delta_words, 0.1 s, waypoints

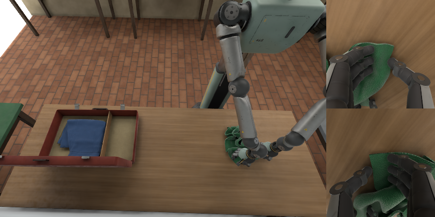R 502 1081 264, -4 100 5, -64 -6 77, 29, tips 0 -25 145, 23 21 147, 0 21 146, -23 21 146. L 652 1081 305, -4 100 6, 49 7 -87, 25, tips 0 22 145, 23 -21 147, 0 -21 147, -23 -22 146. Base. Camera 1100, 1 86 51, 100 -1 0

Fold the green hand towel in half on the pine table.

R left 2 down 4 away 4 tipaway 1 close 10t500505500i500494500m500495500r500495500 L right 1 down 2 close 10t500496500i500506500m500506500r500504500 B500500500
